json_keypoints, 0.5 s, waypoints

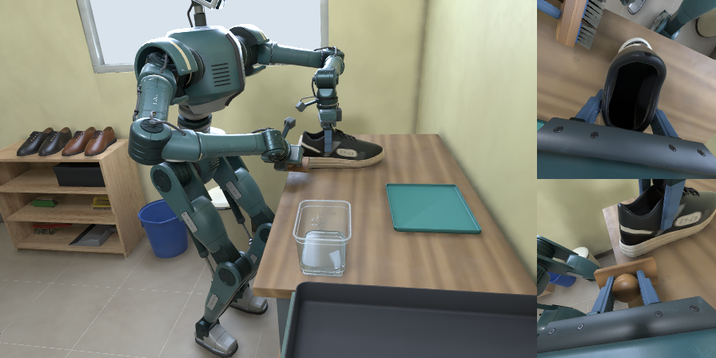R 351 -66 62, -16 80 -57, 98 18 -2, 37. L 410 87 74, 0 1 -100, -44 90 1, 70. Base. Camera 853 -1054 517, -46 78 -42, 87 48 -7
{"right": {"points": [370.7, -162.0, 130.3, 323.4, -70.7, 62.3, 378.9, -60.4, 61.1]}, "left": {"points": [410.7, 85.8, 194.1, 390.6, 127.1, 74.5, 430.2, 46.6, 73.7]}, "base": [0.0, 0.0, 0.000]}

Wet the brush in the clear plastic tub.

{"right": {"points": [349.7, -126.6, 128.6, 320.5, -32.6, 59.3, 340.2, -28.9, 58.8]}, "left": {"points": [407.7, 89.6, 194.0, 402.3, 130.2, 74.2, 412.2, 50.1, 73.8]}, "base": [-0.1, 0.0, 0.000]}
